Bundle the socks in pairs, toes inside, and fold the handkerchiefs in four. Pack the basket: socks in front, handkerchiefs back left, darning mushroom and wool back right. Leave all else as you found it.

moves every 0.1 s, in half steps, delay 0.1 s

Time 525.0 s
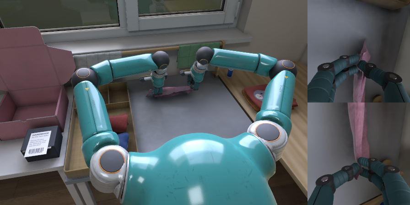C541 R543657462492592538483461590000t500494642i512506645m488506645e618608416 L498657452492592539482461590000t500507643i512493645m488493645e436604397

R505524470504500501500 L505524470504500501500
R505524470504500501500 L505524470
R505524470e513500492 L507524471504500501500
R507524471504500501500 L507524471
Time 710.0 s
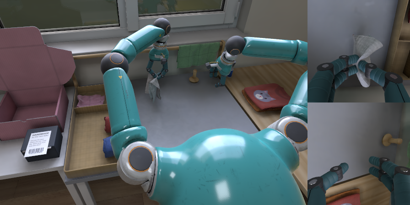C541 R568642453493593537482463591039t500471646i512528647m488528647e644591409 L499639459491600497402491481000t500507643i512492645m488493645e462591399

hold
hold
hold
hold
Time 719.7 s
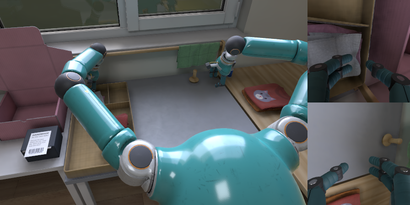C541 R568642453493593537482463591039t500471646i512528647m488528647e644591409 L408656451454588491413453483026t500522646i512480647m488480647e428599382

L529466497502500488500
L531470495502500488500
L532474493502500488500
L534474491502500488500
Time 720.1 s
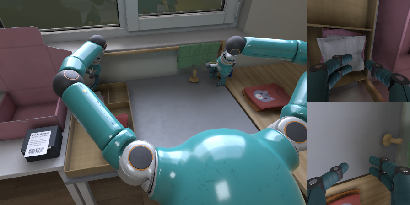C541 R568642453493593537482463591039t500471646i512528647m488528647e644591409 L415649450462592493410461482025t500521646i512480647m488480647e428595380

L534476491502500488500
L527478494502500490500
L521484495501500494500e503486494
L511492498
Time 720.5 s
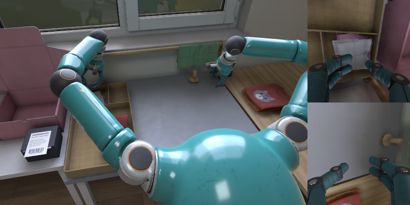C541 R568642453493593537482463591039t500471646i512528647m488528647e644591409 L422644449469595494407468482025t500521646i512480647m488480647e428593378

L504498501500500498500
hold
hold
hold
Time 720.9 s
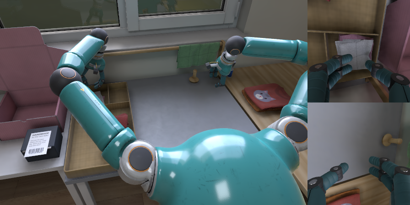C541 R568642453493593537482463591039t500471646i512528647m488528647e644591409 L423643449470595494407469482025t500521646i512480647m488480647e428592378

R501494504t500505500i500496500m500496500 L516494499502506500500
R504486511t500506500i500495500m500495500 L535486496506512499500
R506480513i500495500m500495500 L549480496509518497500
R508476513t500501500i500499500m500499500 L556478495509522497500
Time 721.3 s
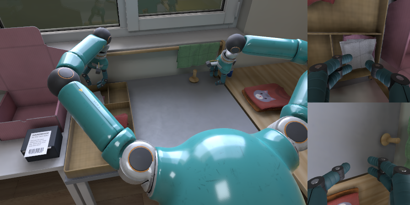C541 R568640455493593537482463591032t500476646i512524647m488524647e643591409 L428641448470595499405470486025t500521646i512480647m488480647e427591377

R508474515t500505498i500497499m500496499e497488495 L560476496509522497500
R507476517t500502500i500498500m500498500 L560476496509522497500
R507476517t500505499i500496499m500496499 L560476496509522497500
R507476517t500508497i500494498m500494498e497506506 L560478496509524497500
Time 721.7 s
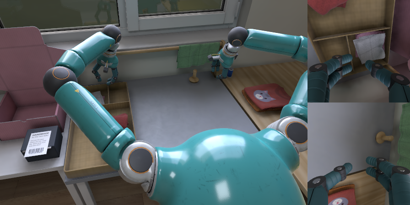C541 R570635458493593537482463591025t500479645i512522646m488521646e643589408 L441636447472596511404472501025t500521646i512480647m488480647e426588373

R508474515t500499500i500499500m500499500e497508508 L561478496509524497500
R508476515t500497501i500501501m500501501 L561476496509522497500
R508476515 L560476496507522497500
R507476517 L560478496509522497500e502502502
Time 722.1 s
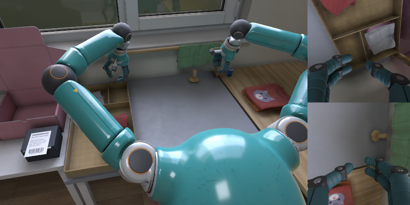C541 R571629462492593537482463591023t500480645i512520646m488519646e643590409 L454631447476595521405473516025t500521646i512480647m488480647e427585372

R507476517 L559480500508524499500
R507476517 L556482503508524501500
R507476517 L555482509509524506500
R505478517 L555484513508524512500
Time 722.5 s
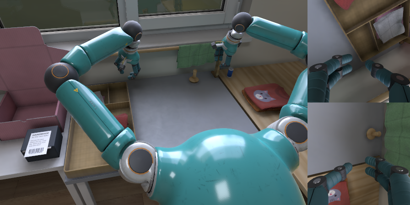C541 R573624466492593537482463591024t500479645i512520646m488520647e641589409 L467627447481593531409471531025t500521646i512480647m488480647e428585373

R505478519 L554488515508524515500e527500531
R505480521 L554488517510524516500
R504482523502502500500 L554490519510524516500
R504484525 L554488519510524514500
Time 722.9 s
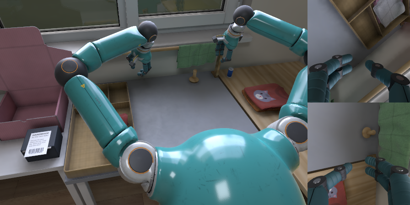C541 R574619470492593537482462591024t500479645i512520646m488520647e640588410 L478624451477588541420459544025t500521646i512480647m488480647e434584379

R504484525 L554488517508524513500
R502484525 L552488517508524515500
R502484525502500498500 L552488519510524516500
R502484525 L552488517510526516500
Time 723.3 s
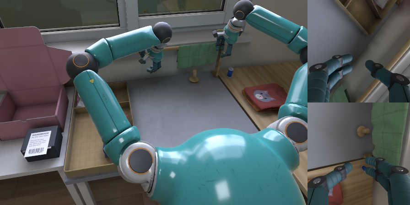C541 R575616475493592537482462591024t500479645i512520646m488520647e637587412 L490621455476583551435447555025t500521646i512480647m488480647e441582384

R502484525502500500500 L552488517508526515500e529502521
R502484527 L552488517508524513500e531506523
R502484527502500500500 L552490519510524514500
R502484525 L552488519510524514500
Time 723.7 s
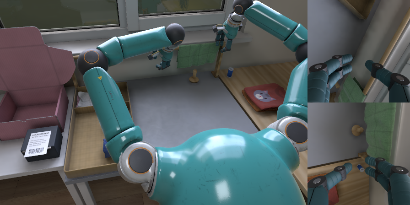C541 R575612481493592538482461590024t500479645i512520646m488520647e633586413 L502618459477576560452437561025t500521646i512480647m488480647e448582388

R502482525 L552488517510524516500
R502484525502500500500e481490505 L552488517510524516500
R502486525e481488503 L552488519510524514500
R502488525 L552488519510524514500
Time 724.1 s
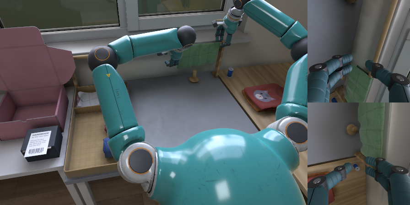C541 R575609487492592539482460590024t500479645i512520646m488520647e629585415 L513615463480569569472428564025t500521646i512480647m488480647e456581391

R502490527502500500500 L549492522510520514500
R501496529 L546496530510516512500
R499500528 L542502539511510508500
R499502528502500500500 L539508547513504504500
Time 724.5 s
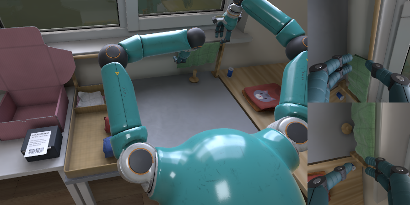C541 R576607492492591540483459590024t500479645i512520646m488520647e625584416 L524614469484562577488422561025t500521646i512480647m488480647e463581394

R499504528 L538508551514500502500
R499508528 L538508553514500502500
R499508528502500498500 L538510551516500503500
R497508528 L536510549516500503500e549514512
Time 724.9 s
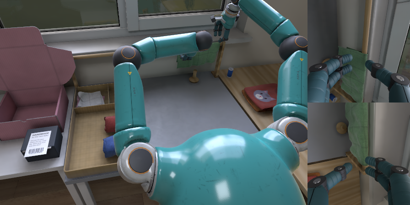C541 R575608499492591540483459589024t500479645i512520646m488520647e620585419 L532615480483554583490416553025t500521646i512480647m488480647e473584398

R498506524502500500500 L532506542512500502500
R499504518 L523502530508500501500
L511504516
R498502502
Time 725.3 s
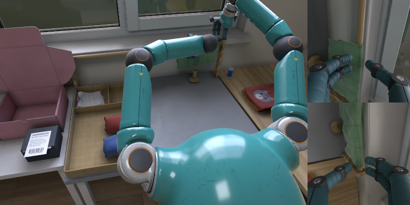C541 R575609503492591541483458589024t500479645i512520646m488520647e616586421 L539617488482547586491412546025t500521646i512480647m488480647e483587401

hold
hold
hold
R501506504498500500500 L499502506
R501512508496500499500 L498506512
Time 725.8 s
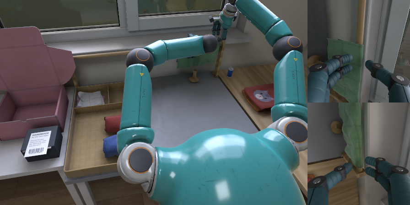C541 R575610504492591542483458589024t500479645i512520646m488520647e616587421 L539617488483547586491412546025t500521646i512480647m488480647e484588401

R500518510492500499500 L497512518502500500500
R500520512492500499500 L496514522
R500522514492500497500 L496512522
R500522514492500497500 L498510522
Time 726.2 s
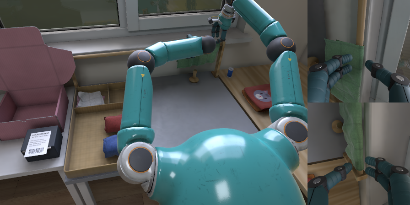C541 R575614506493593537482463591024t500479645i512520646m488520647e611588422 L538619493482547587491411546025t500521646i512480647m488480647e484590402

R500518510492500499500 L497510518
R501512506 L498508514
R499506504498500500500 L499504506
hold
